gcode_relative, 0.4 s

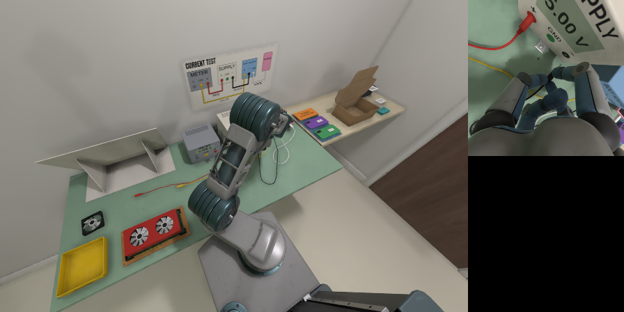R 492 -254 62, 42 -2 -91, -5 -100 0, 0, tips 0 -8 159, 29 0 157, 0 11 158, 24 0 99. Base. Head -28 51. Camera 7 128 736, 55 -29 -78, -46 -89 0

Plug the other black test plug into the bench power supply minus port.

G91 G1 X17.6 Y3.4 Z-2.6 A0.0 B-2.9 C0.8 S0.0
